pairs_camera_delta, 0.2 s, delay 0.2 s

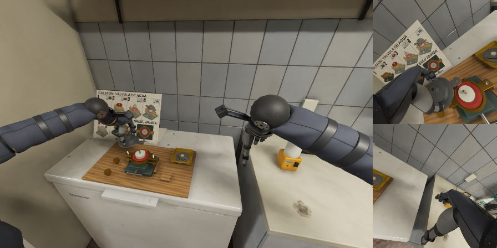R 201 90 497, 0 86 52, 40 -47 78, 96, tips 15 -12 123, 21 106 124, 4 106 125, -13 107 122, -28 104 102. L -264 63 674, 0 85 52, -17 52 -84, 55, tips 15 -9 124, 24 -79 125, 7 -80 125, -10 -43 56, -22 -42 51. Base. Camera 555, 0 -86 -52

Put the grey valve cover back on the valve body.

R: position x=+0 y=+0 z=+0 rotation rx=+0.1 ry=+0.0 rz=+0.0 | L: position x=+52 y=+18 z=-32 rotation rx=-0.2 ry=-0.4 rz=-0.2 grip=-15 thumb thumb_x=+1 thumb_y=-17 thumb_z=-2 index index_x=-1 index_y=+9 index_z=-1 middle middle_x=+0 middle_y=+8 middle_z=-2 ring ring_x=+0 ring_y=+1 ring_z=+0 little little_x=+1 little_y=+1 little_z=+1 | base forward=+0 left=+0 turn_left=+0.0
